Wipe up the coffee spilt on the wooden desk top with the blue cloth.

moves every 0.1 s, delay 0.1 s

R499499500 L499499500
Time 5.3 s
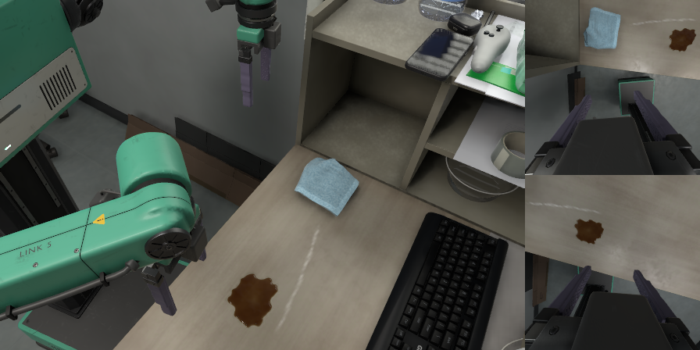C548 R472636318500600500462500407080e406584289 L498622413500600500462500407080e453552472

R498499499 L500503502499500498500
R497499497 L502509505498500494500
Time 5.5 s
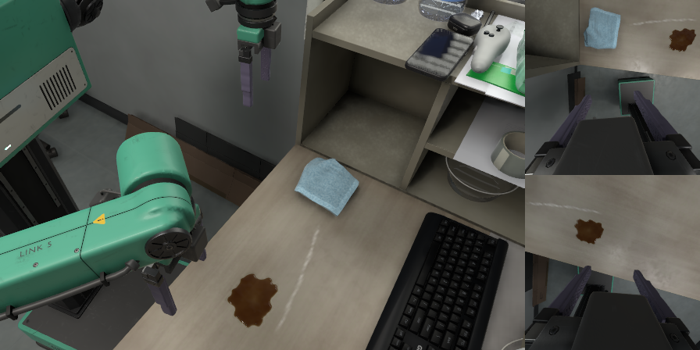C548 R472636318500600500462500407080e406584289 L499622414501600500463500407080e452552473

R494497493 L504516509496501489500
R492496489 L506521513494502485500
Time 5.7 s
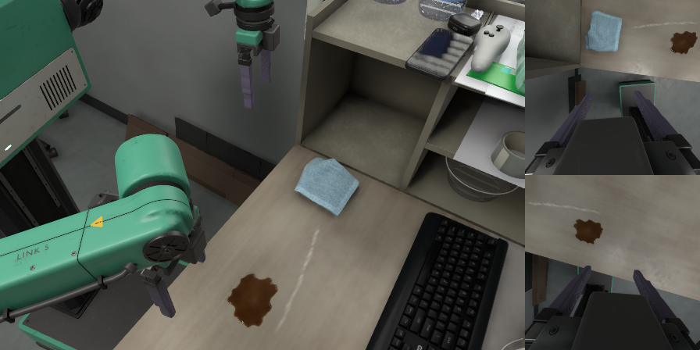C548 R471636316500600500462500407080e405584289 L500626415508600497462500407080e451556477

R490495486 L506524514492502483500
R488494482 L507525513492501482500
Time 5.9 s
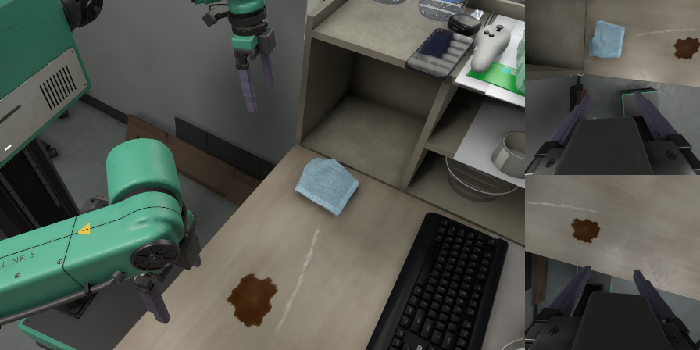C548 R469635314500600500462500407080e403584287 L501631419520598491461499408080e446566485

R486493478 L509526509492502482500
R485493475 L513528507493502482500e472583511
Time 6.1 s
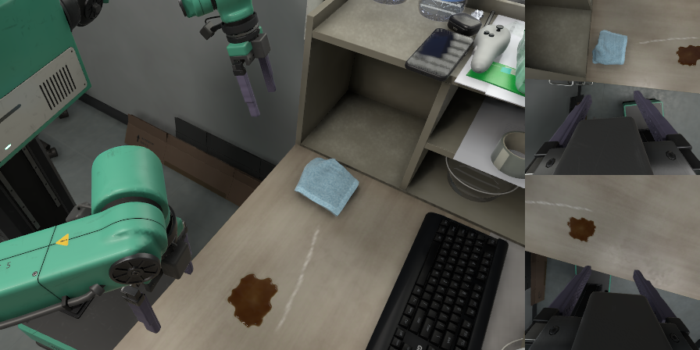C548 R467633309500600500462500407080e399584286 L503636421532593484459499409080e441585491

R486494477 L516526504495500485500e479547503
R488495481 L519523499498499491500e499502500
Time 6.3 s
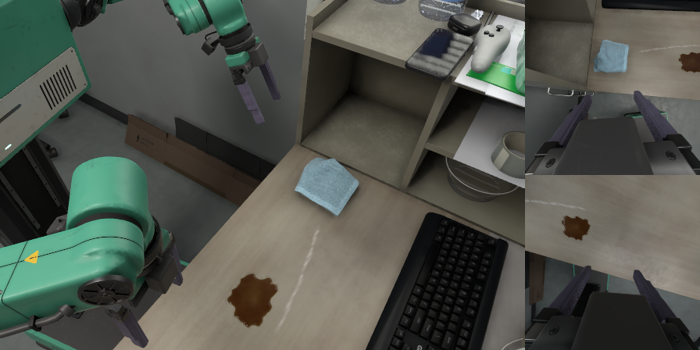C548 R464632304500600500462500407080e395583284 L507642421542588480459499409080e436596492

R490496485 L521520494499499494500e516469498
R492496486 L523518495499499495500e525439494
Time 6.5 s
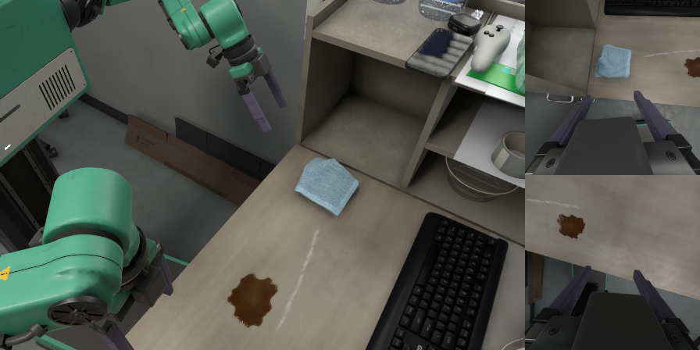C548 R462631301500600500462500407080e393583283 L511647419546586479459500409080e439591491

R492496487 L523516494500498498500e535424479
R491496488 L523514490e539437465
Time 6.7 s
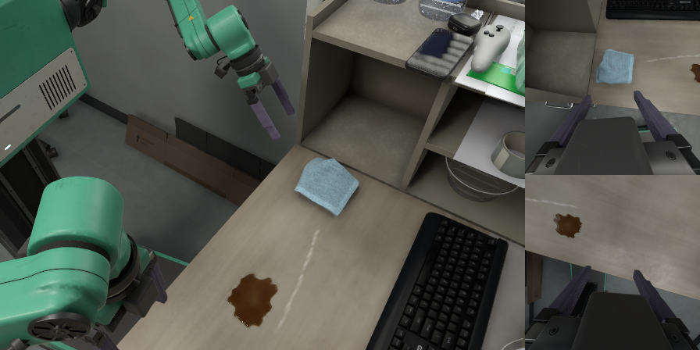C548 R460630298500600500462500407080e391583283 L516650419548585480461501408080e446575488

R491496488 L522514482500500502500
R492496487 L525514481500499502500
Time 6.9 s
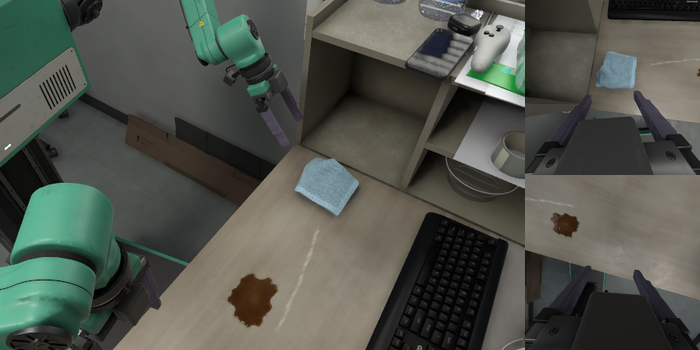C548 R458630295500600500462500407080e388583282 L521654415547586480461501408080e454567480

R492496487 L530516479500498502500
R492496489 L529516480500499502500
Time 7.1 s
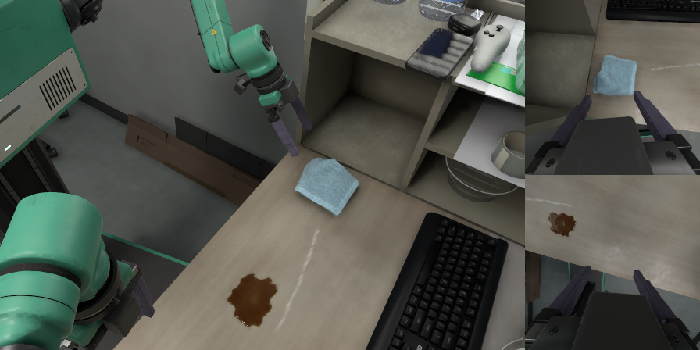C548 R457629292500600500462500407080e387582282 L527657411546587482462500407080e460565471

R494497492 L522512483
R495498495 L513506490500500500500
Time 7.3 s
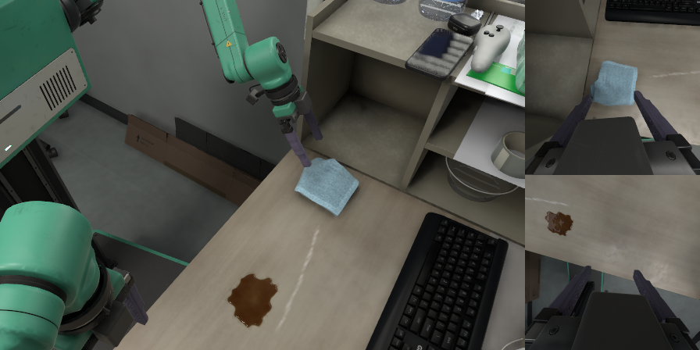C548 R456629290500600500462500407080e385582282 L532661407544588482462500407080e465565464

L505501496
L500499499
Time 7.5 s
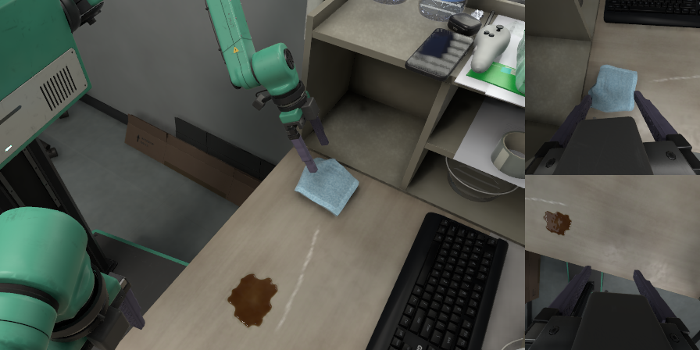C548 R455629290500600500462500407080e385582281 L534661406544588482462500407080e466565462

hold
hold
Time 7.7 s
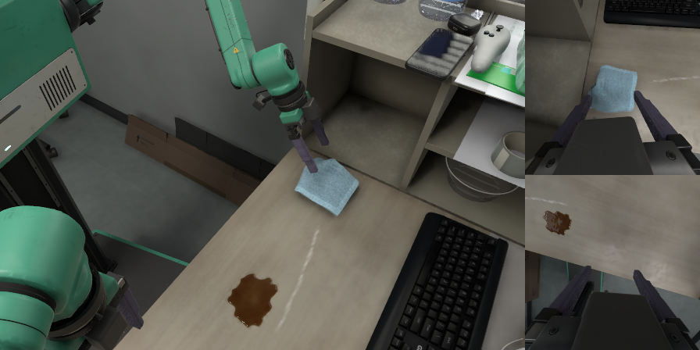C548 R455628290500600500462500407080e385582281 L533661406545588482462500407080e466565462

hold
hold
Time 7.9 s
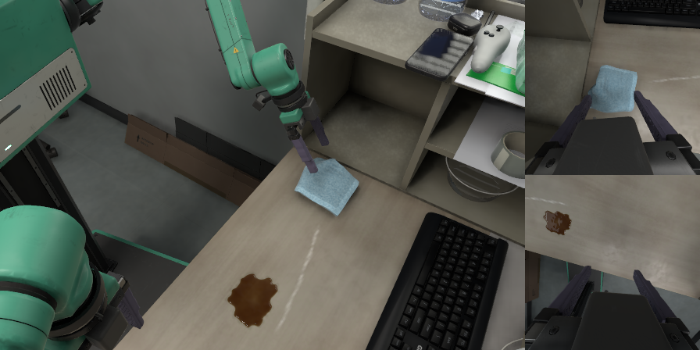C548 R455629290500600500462500407080e385582281 L534661406545588482462500407080e466565462

L499498501
hold
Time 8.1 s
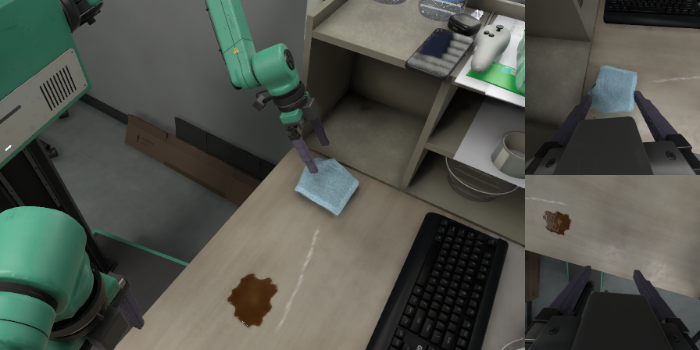C548 R455629290500600500462500407080e385582281 L534661406545588482462500407080e466565462

hold
hold
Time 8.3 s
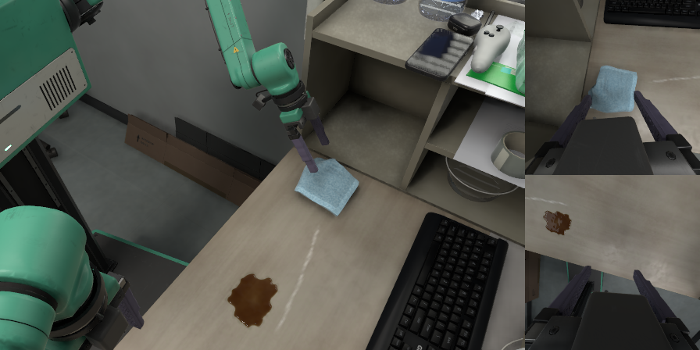C548 R455629290500600500462500407080e385582281 L533661406545588482462500407080e466565462

L499500501
R499503500e501503500 L499504501e501504497
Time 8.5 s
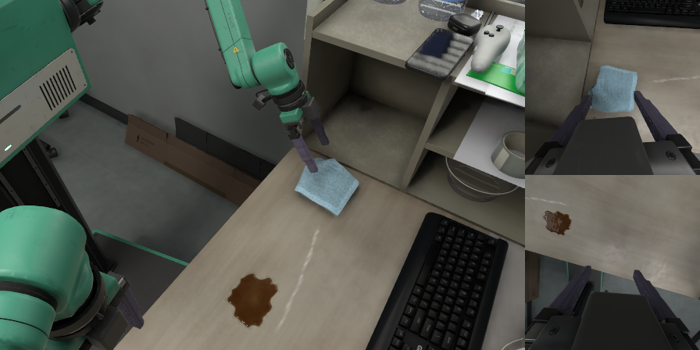C548 R455629290500600500462500407080e385582281 L534661406545588482462500407080e466565463

R499511501e501511500 L499511501e501511497
R499519501e501520500 L499519500e501520498
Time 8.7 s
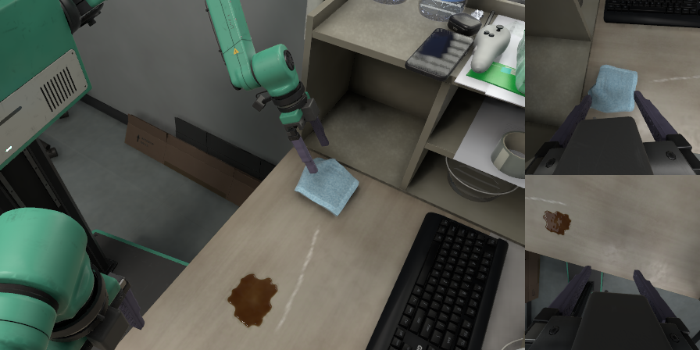C548 R455631290500600500462500407080e385584281 L533663406545588482462500407080e466567462

R500524500e501524500 L499524500e502524498
R500524500e501523500 L499524501e502524498
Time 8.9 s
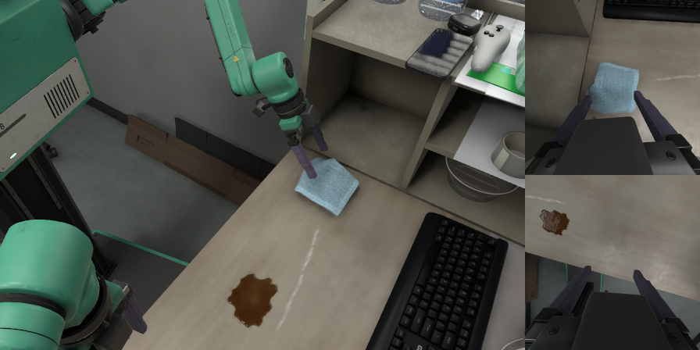C548 R455636290500600500462500407080e385589281 L533669406545588482462500407080e466572462

R499520501e501521500 L499519500e501521499
R498512501e501516500 L499512501e500516499
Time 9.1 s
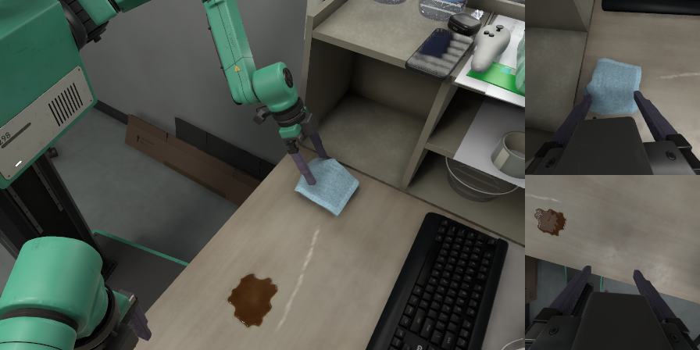C548 R455641290500600500462500407080e385594281 L534674406545588482462500407080e466577462

Le500507498
hold
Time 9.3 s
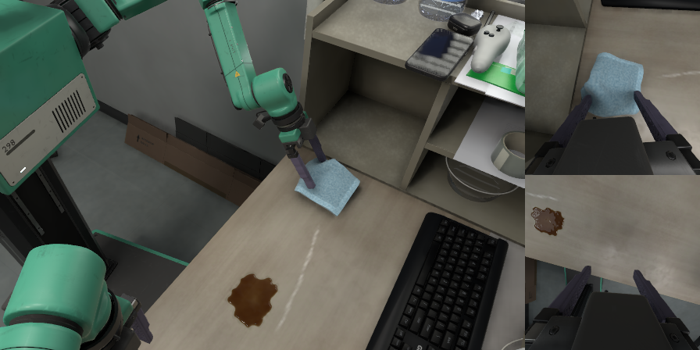C548 R455642290500600500462500407080e385596281 L534675407545588482462500407080e466578462

L499499500
hold
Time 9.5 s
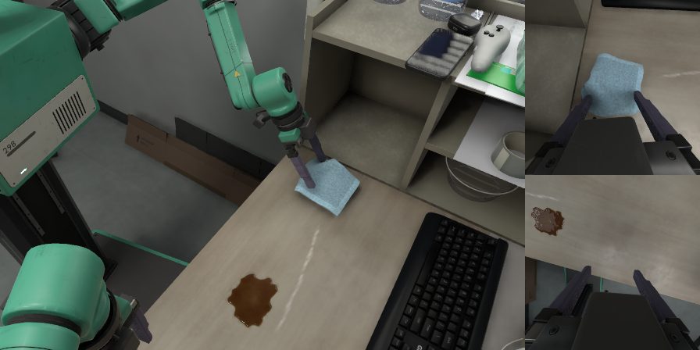C548 R455642290500600500462500407080e385596281 L533675406545588482462500407080e466578462

hold
L503502499
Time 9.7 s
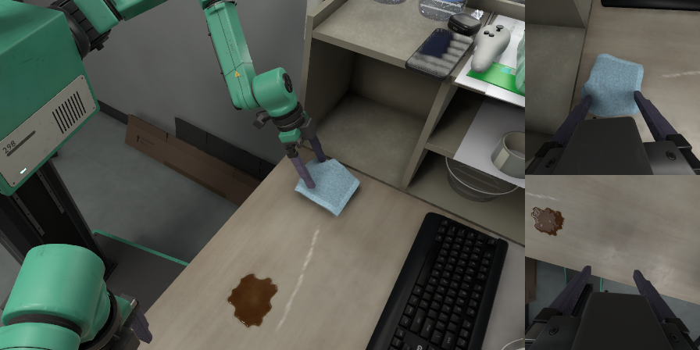C548 R455642290500600500462500407080e385596281 L534675406545588482462500407080e466578462

L507505498
L509510496
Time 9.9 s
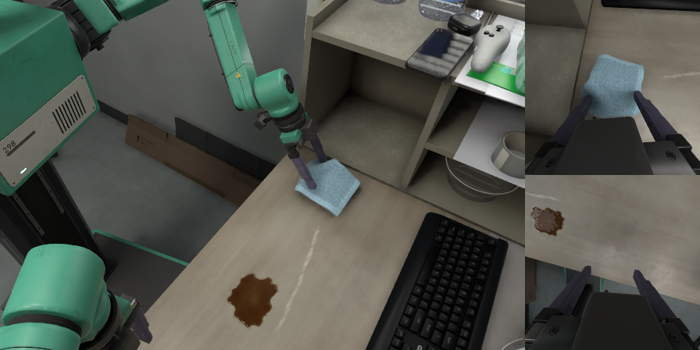C548 R455642290500600500462500407080e385596281 L535676406545588482462500407080e467579460

L509513496
L507513497
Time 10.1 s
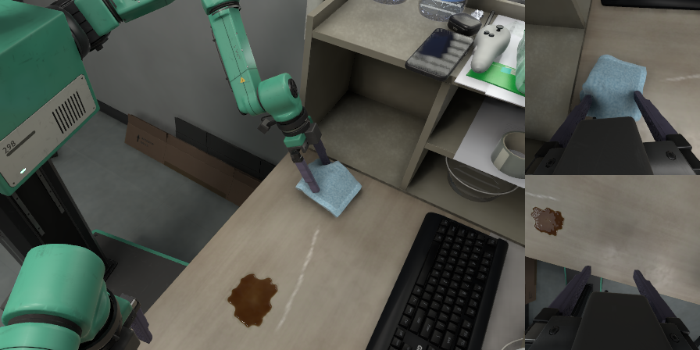C548 R455642290500600500462500407080e385596281 L537679405544588482462500407080e469581458

L504510499
L501505499
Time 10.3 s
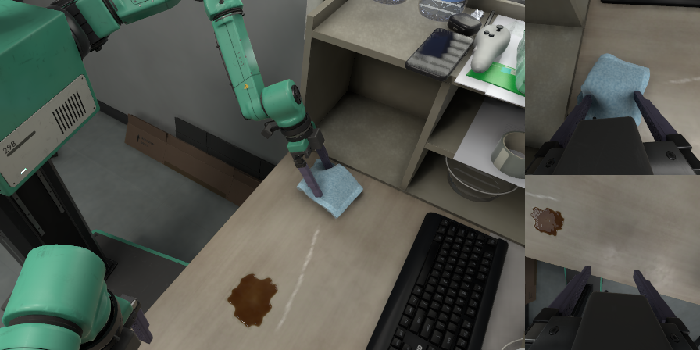C548 R455642290500600500462500407080e385596281 L538681404545588482462500407080e470582456

hold
hold
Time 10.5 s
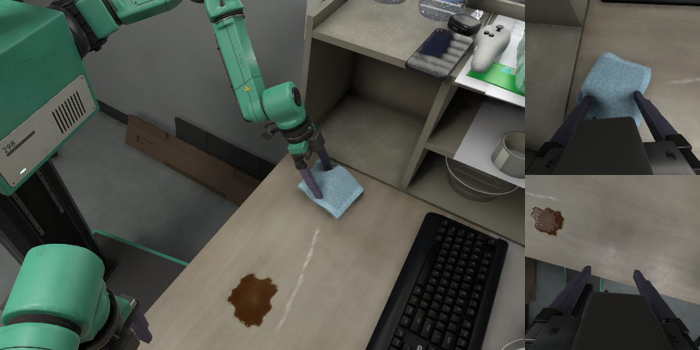C548 R455642290500600500462500407080e385596281 L538681404545588482462500407080e470583456

hold
L499501501500500501490
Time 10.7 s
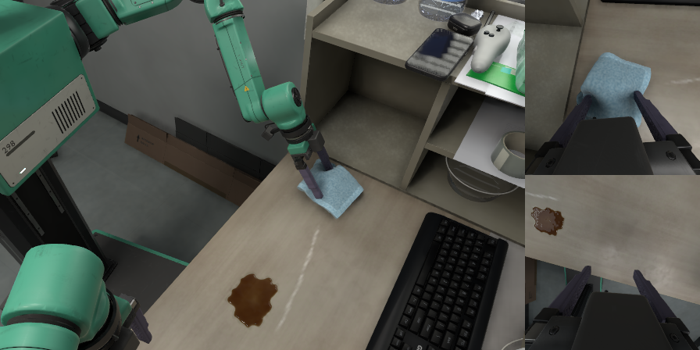C548 R455642290500600500462500407080e385596281 L538681404545588482462501407080e470583456

L499501501500500501490
L499500500499500500490
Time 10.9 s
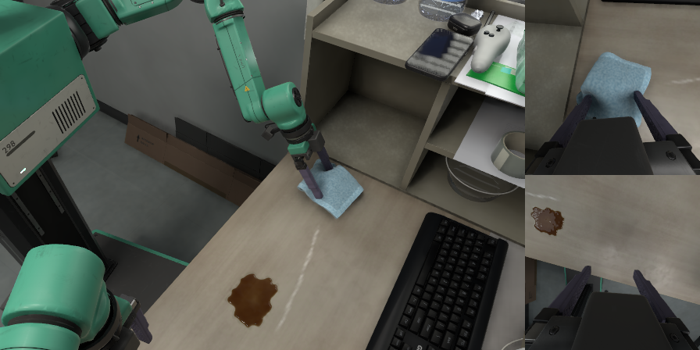C548 R455642290500600500462500407080e385596281 L539681404544588483462501407070e470582456

L499500500499500500490
L499501500499500500490
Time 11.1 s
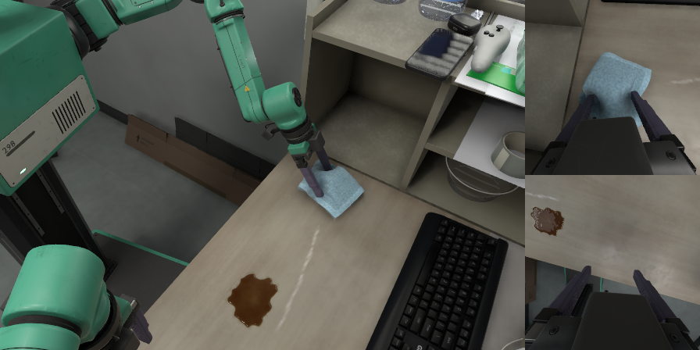C548 R455642290500600500462500407080e385596281 L539681404545588482462501407060e470582456

L499501500499500500490
L499500500500500500490
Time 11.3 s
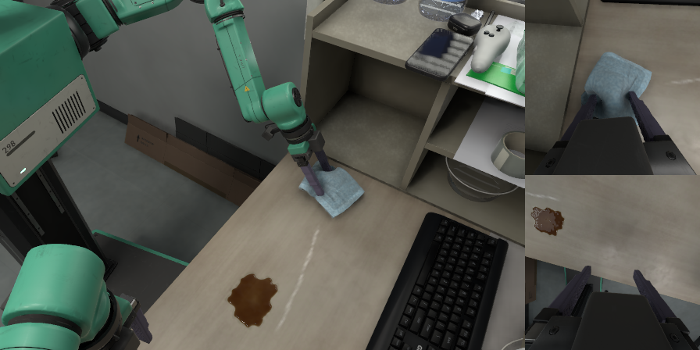C548 R455642290500600500462500407080e385596281 L539681404545588482462500407060e470583456

L499501500500500501490
L499501500499500501490
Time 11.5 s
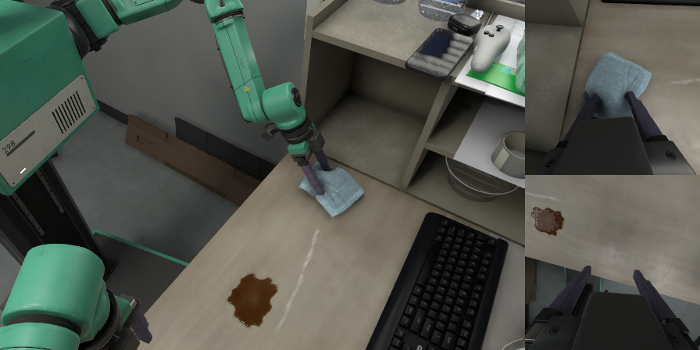C548 R455642290500600500462500407080e385596281 L539681404545588483463501407050e470582456

L498500501499500500490
L498500501499500500490
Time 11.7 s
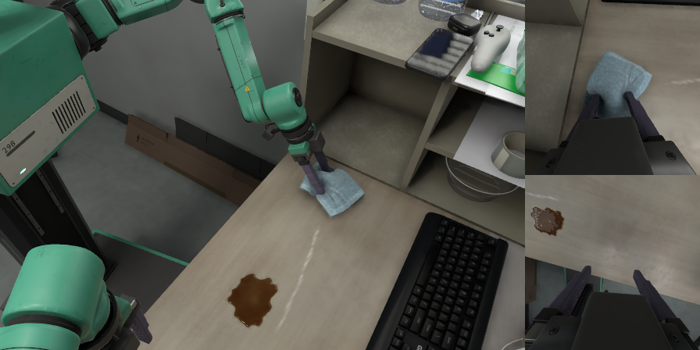C548 R455642290500600500462500407080e385596281 L538681404545588482463500407040e470582456

L499501500500500500490
L499501500500500501490
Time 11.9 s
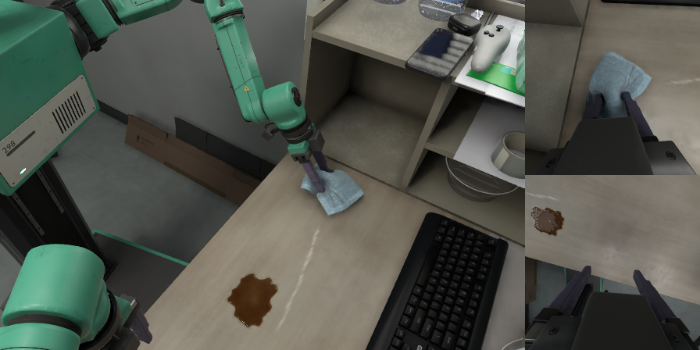C548 R455642290500600500462500407080e385596281 L539681404545588482463501407031e470583456

L499500500500500501490
L499500500499500500490
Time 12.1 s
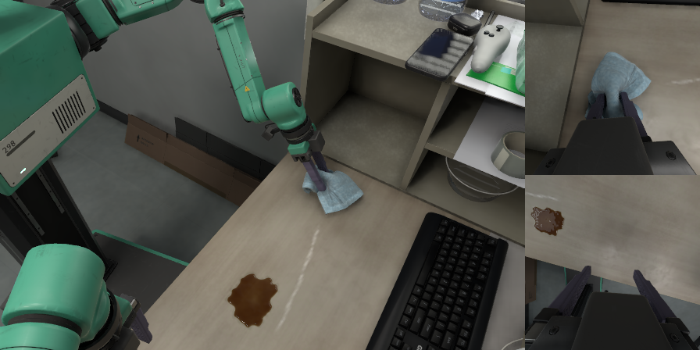C548 R455642290500600500462500407080e385596281 L539681404544588483463501407031e470582456

L499501500499500500490
L499501501500500500490
